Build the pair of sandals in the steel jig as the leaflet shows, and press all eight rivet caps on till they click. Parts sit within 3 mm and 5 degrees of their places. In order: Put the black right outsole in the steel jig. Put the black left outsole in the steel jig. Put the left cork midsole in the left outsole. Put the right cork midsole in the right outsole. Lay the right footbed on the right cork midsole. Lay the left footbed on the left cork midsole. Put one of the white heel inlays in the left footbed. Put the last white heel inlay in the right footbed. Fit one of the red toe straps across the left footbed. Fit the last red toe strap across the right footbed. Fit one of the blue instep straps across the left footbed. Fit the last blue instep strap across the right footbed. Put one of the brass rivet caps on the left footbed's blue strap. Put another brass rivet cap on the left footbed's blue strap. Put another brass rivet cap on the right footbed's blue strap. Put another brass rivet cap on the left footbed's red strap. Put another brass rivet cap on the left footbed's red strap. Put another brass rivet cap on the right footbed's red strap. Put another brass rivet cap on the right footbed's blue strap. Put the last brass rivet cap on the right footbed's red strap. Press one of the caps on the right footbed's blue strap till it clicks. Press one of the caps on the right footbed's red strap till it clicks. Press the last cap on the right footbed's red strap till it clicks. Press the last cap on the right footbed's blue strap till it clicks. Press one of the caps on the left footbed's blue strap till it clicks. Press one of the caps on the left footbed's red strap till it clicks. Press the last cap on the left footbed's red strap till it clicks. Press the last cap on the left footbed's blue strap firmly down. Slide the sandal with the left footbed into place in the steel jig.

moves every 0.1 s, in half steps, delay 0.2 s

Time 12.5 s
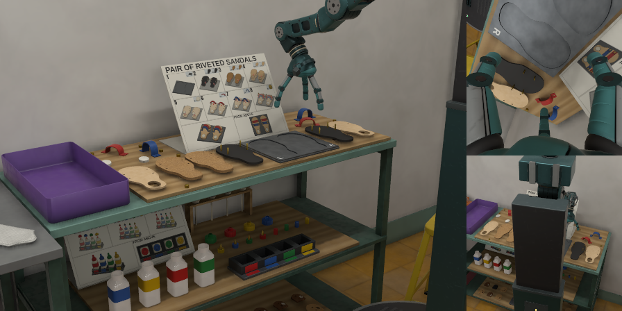C518 R554619754500600500433500574148t500416653i573542653m427542653e580536720

hold
R503502501500492500500
R508506503500478500500
R514510503500460500500
R519514505500446500500
R522516506500438500500
R523516508502436499500
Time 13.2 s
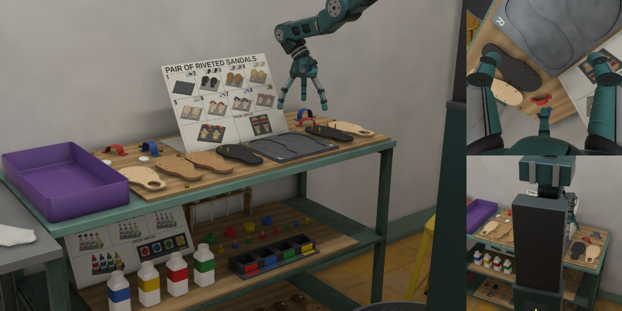C518 R557621755500600500416500554148t500416653i573542653m427542653e581539717

R525516507502434499500
R523516510500434500500
R523518508500434500500
R525518507502434499500
R524518505502434499500
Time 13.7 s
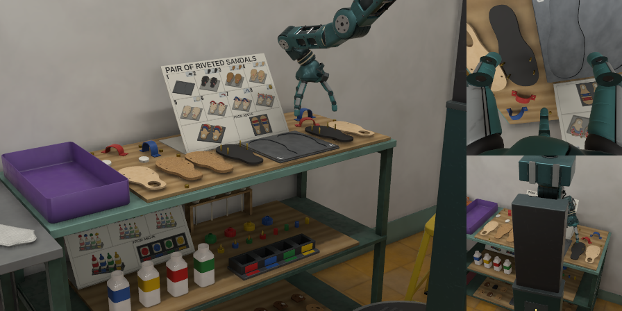C518 R563625758500600499400500498148t500416653i573542653m427542653e586550709

R523516508500434500500
R523516508500434500500
R525516507502434499500
R525518507502434499500
R525518507500434500500
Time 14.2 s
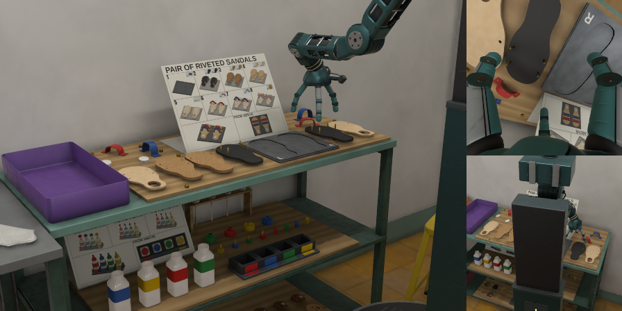C518 R569629760500600500419500442148t500416653i573542653m427542653e596561699

R525518507500434500500
R525516507501434502500
R523516508501434502500
R525516509503434501500
R525516507502436499500
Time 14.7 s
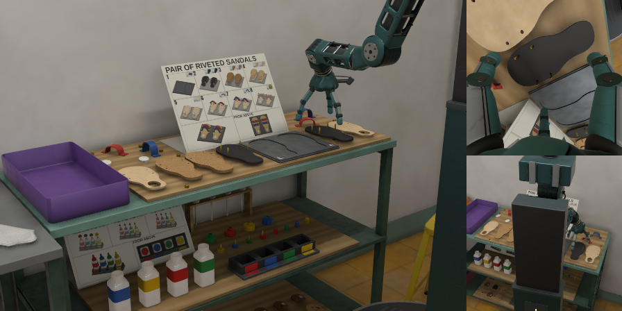C518 R575634762500600499466499406148t500416653i573542653m427542653e606567691

R522516506500440500500
R518514508500450500500
R513510505501464502500
R510506503500478500500
R504502500
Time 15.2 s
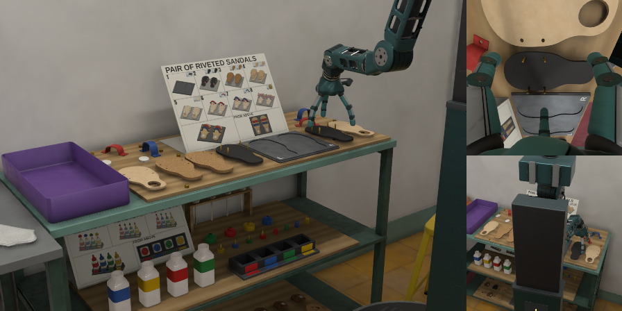C518 R580637763500600500514500401148t500416653i573542653m427542653e612569688

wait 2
Ri498499500m502499500
Ri491495503
Rm503498500
Ri491495502m503498500
Rm504498500
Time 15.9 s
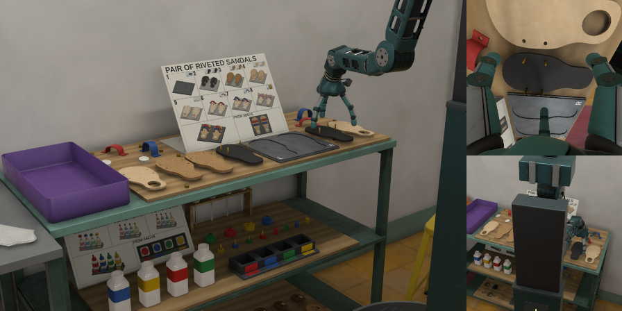C518 R581637764500600500517500402144t500416653i566538655m430541653e612569688

Ri495497500m504498500
Ri495497500m505497500
Ri495497500m505497500
Ri495497499m505497500
Ri495497499
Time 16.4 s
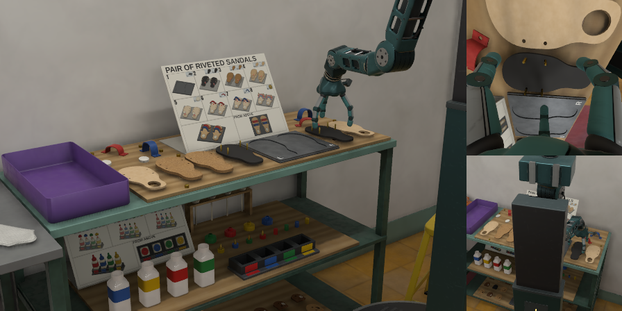C518 R581637764500600500517500402132t500416653i557533655m437536653e612569688

Ri495497499
Ri495497499
Ri495497499
Ri496498499
Ri498499499
Rt500499500
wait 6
R503518501
R503534503500498500500
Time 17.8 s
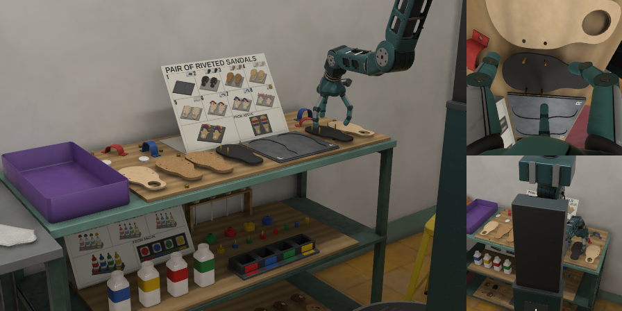C518 R581637764500600500517500402122t500415652i547527653m440535653e612569688

R503538501
R501532502
R500524500
R500514500
hold
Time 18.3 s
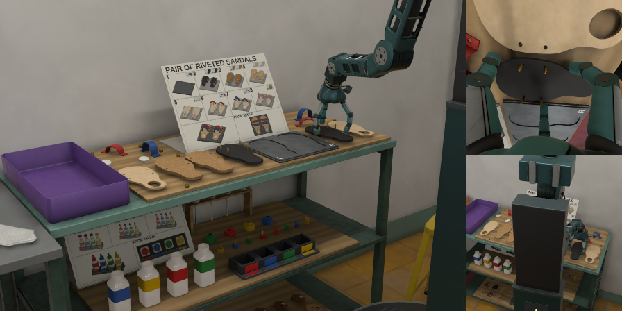C518 R581645764500600499518499402122t500415652i547527653m440535653e612569690

hold
hold
Rt500510500i496498500m504498500
Rt500516500m509495500
Rt500516500i496498500m509495500
Rt500503500i499499500m501500500
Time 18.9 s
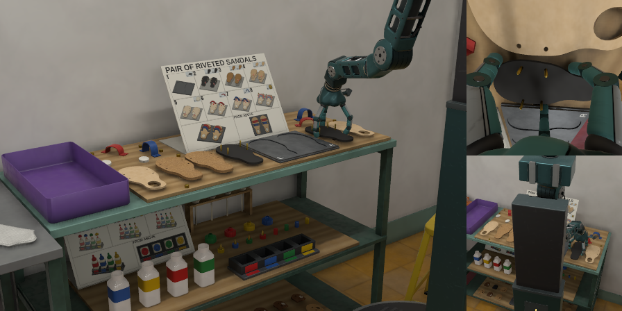C518 R581646764500600500518500402113t500423653i545526653m443533653e612568690

Rt500507502i492495499m509495501
R500500500t500512502i485492497m517490501
Rt500517502i482490496m522488500
Ri483491497m522488500
Ri484492497m522488500
Rt500515502i484492497m521489500
Ri483492497
Ri483493497m521489500
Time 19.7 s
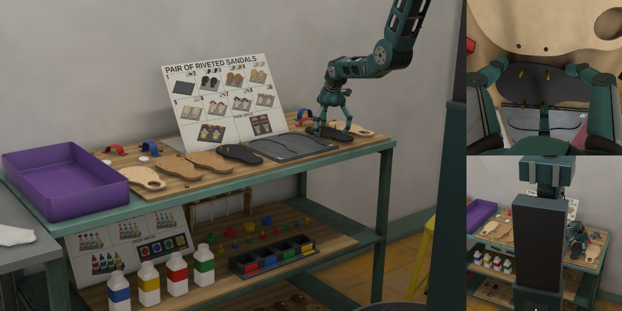C518 R581646764500600500518500402109t500427653i542524652m442533652e612568690

Ri483493497m521489500
Ri483493497m521489500
Ri483493497m521489500
Ri483494497m521489500
Ri483494497m521489500
Rt499515502i483494497m521489500
Rt499515502i482494497m521489500
Rt499515502i482495497m521489500
R499488498t499515502i482495497m521489500
R496470495t499515502i482495497m521489500
R483448490t499515502i482495497m521489500
R467430479t499515501i482496497m521489500
R457420470t499515501i482496497m521489500
R449418465t499514502i482496497m521489500
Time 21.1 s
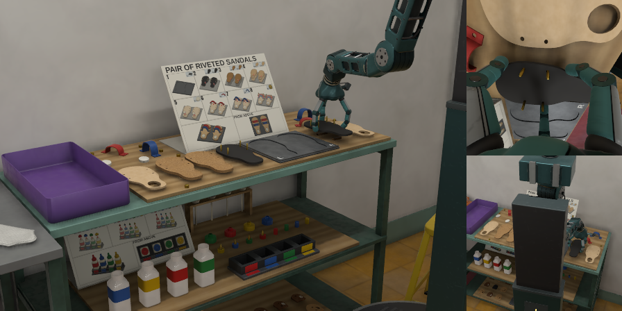C518 R578637762500600500518500402109t500427653i542524652m442533652e612570687

R446422464t499514502i482496497m521489500
R446424464t499514502i482496497m521489500
R452432468t499514502i482496497m521489500
R462446475t499514502i482497497m521489500
R474464485t499514502i482497497m521489500
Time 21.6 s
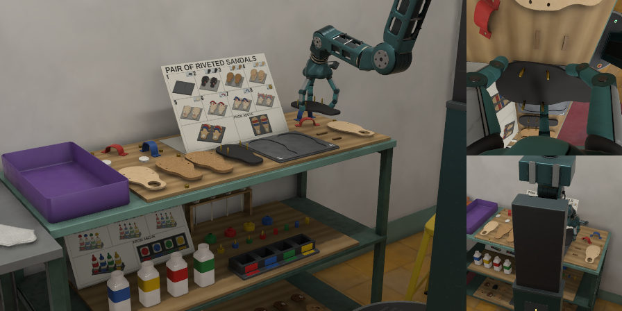C518 R565617752500600500518500402109t500427652i542524652m442533652e608570684

Rt499514502i482497497m521489500
R497496499t499514502i482497497m521489500
Rt499514502i482497497m521489500
R500500500498500501500t499513502i482497497m521489500
Rt499513502i482498497m521489500
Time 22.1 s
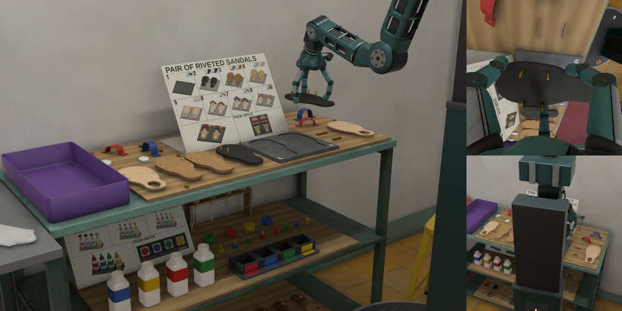C518 R561613750500600500518500402109t500427652i542524652m442533652e607569684

Rt499513502i482498497m521489500
R502502499t499513502i482498497m521489500
R502514499t499513501i482498497m521489500e500516500
R500532500t499513501i482498497m521489500e500534500
R500546500t499513501i482498497m521489500e500546500
R500554500t499513502i482499497m521489500e501546497
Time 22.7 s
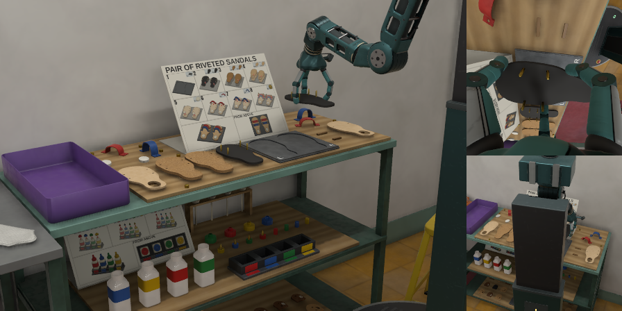C518 R562615750500600499518499402109t500427652i542524652m442533652e607572684

R500552500t498513502i482499497m521489500e501544497
R500546500t498513502i482499497m521489500e500542500
R500540500t498513502i482499497m521489500e500542500
R500538500t498513502i482499498m521489500e500542500
R500536500t498513502i482499498m521489500e500542500
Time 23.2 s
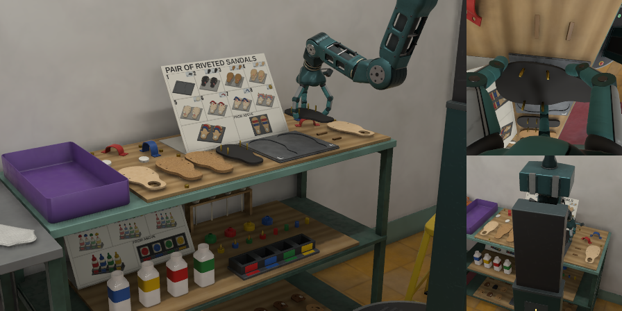C518 R562628750500600499518499402109t500427652i542524652m442533652e607584684

R500530500t498513502i482498498m521489500e498542501
Rt498513502i482498497m522489500e498528501
Rt498513502i482498497m522489500
Rt498513502i482498497m521489500
Rt498513502i482498497m521490500
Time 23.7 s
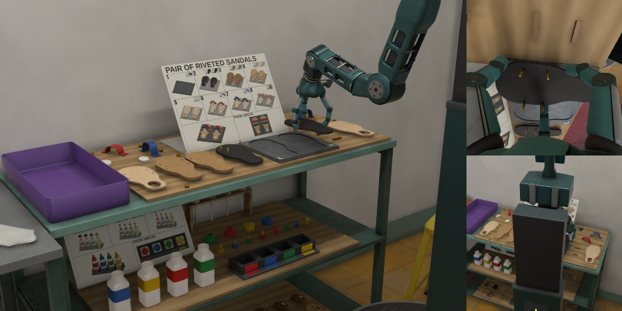C518 R562635750500600499518499402109t500427652i542524652m442533652e606592684

Rt498513502i482498497m521490500
R499502498t498513502i482498498m522489500
R487512490t498513502i482498498m522489500
R476524479t498513502i482498497m521490500
R472528475502500499500t498513502i482498497m521490500
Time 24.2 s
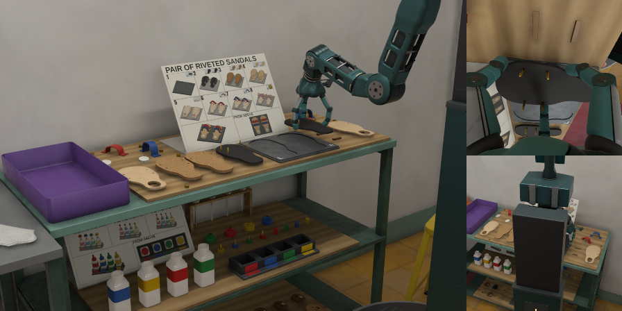C518 R561636750500600499518499402109t500427652i542524652m442533652e606592684

R475524476t498513502i482498497m522489500
R483514485t498513502i482498497m522489500
Rt498513501i482498497m521490500
Rt498513501i482498497m521490500
Rt498513502i482498497m521490500
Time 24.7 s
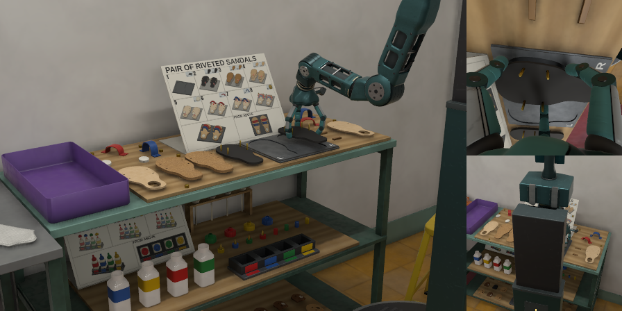C518 R556641745501600500518500402109t500427652i542524652m442533652e605592682

Rt498513502i482498497m522490500
Rt498513502i482498497m522490500
Rt498513502i482498497m522490500
Rt498513502i482498497m521490500
Rt498513502i482498497m521490500
Rt498513502i482498497m522490500
Rt498513502i482498497m522490500
R500500500t498513502i482498497m522490500
R500508500t498513502i482498497m521490500
R500514500t498513502i482498497m521490500
R502516499t498513502i482498497m522490500
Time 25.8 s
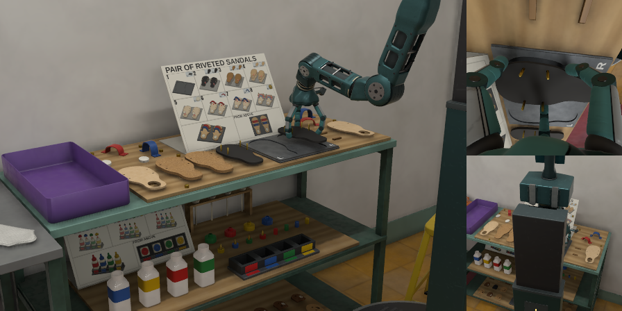C518 R556641745500600500518500402109t500427652i542524652m442533652e605592682

R502512499t498513502i482498497m522490500
R500508500t498513502i482498497m522490500
R500504500t498513501i482498497m521490500
R500502500t498513501i482498497m521490500
Rt498513502i482498497m522490500
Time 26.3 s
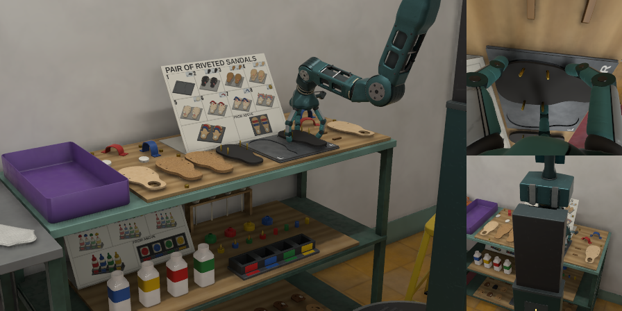C518 R556644745501600500518500402109t500427652i542524652m442533652e606592682

Rt498513502i482498497m522490500
Rt498513502i482498497m521490500
Rt498513502i482498497m522490500
Rt498513502i482498497m522490500
Rt498513502i482498497m522490500
Rt498513502i482498497m522490500
Rt498513502i482498497m522490500
Rt498513502i482498497m522490500
Rt498513502i482498497m522490500
Rt500500501i505503500m496502500
Ri508505500m495503500
Ri509505500m495503499
Rt500500501i505503500m495503499
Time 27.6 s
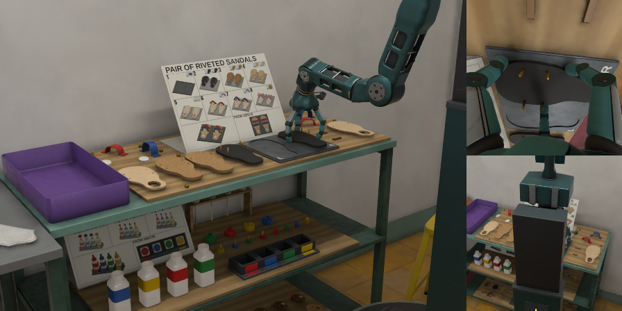C518 R556645745500600500518500402112t500426653i544525652m440534653e606592682

Rt500497500i499500500m498501500
Rt500496499i497498500
Rt500495499m501499501
Rt500496499
Rt500497500
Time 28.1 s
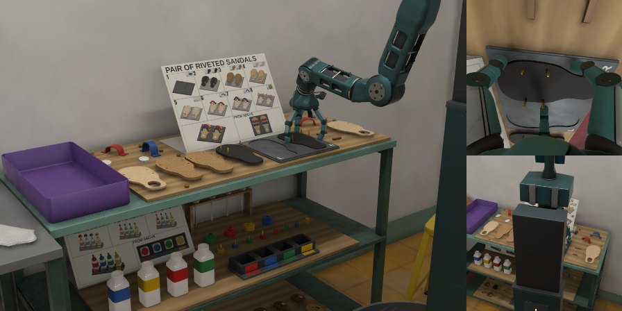C518 R556645745500600500518500402121t500423653i548528652m436537652e606592682

Rt500497500
hold
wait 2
R497478497t500503500
R488454492500498500500
R461442479501490502500
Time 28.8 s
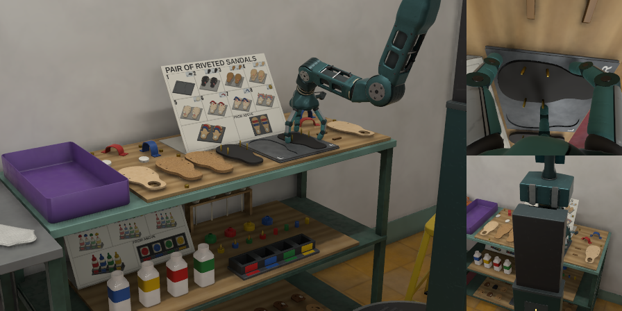C518 R556643745500600500518500402123t500419653i547527652m437537653e606592682

R436448461500480500500t500501500
R417466450500474500500
R405486444500472500500
R403498443498472501500
R402498441498472501500
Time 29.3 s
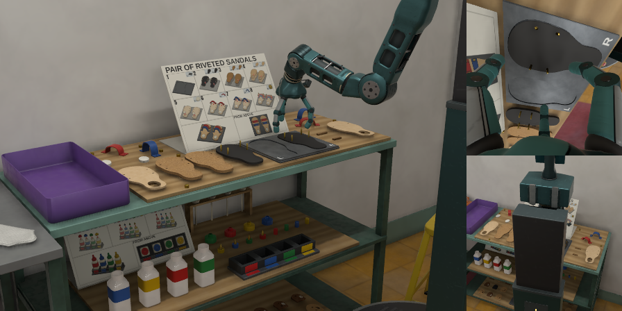C518 R539633735500600501535501406121t500421653i547527652m437537653e598590682

R405498442500472500500t500499500
R405500442500470500500
R405500442498470501500
R403502443499472503500
R408506445499474503500
